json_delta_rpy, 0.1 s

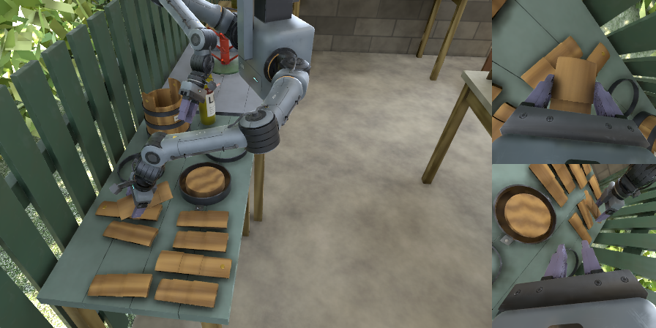R 388 101 281, 52 44 -73, 66 34 68, 30. L 638 293 129, 37 -30 -88, -1 -95 32, 73. Base. Camera 596 1142 970, -30 -69 -66, -92 40 -1

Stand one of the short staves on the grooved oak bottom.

{"right": {"position": {"x": 2.2, "y": 5.9, "z": -7.4}, "rotation": {"roll": -1.3, "pitch": -1.6, "yaw": 1.2}}, "left": {"position": {"x": -17.5, "y": -14.7, "z": 2.3}, "rotation": {"roll": -0.8, "pitch": 2.4, "yaw": 3.1}, "grip": 0.69}}
